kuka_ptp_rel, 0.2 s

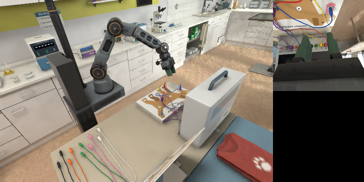R joints 35 25 101 -29 39 66, 449 -344 192, 8 -43 -90, 99 17 1, 37. Torso joints 575. Base. Camera -299 -886 699, 49 65 -58, 75 -65 -8

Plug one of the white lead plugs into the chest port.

PTP_REL {A1 6.11, A2 -5.56, A3 6.63, A4 11.75, A5 2.10, A6 -13.15}
GRIP(60.3)
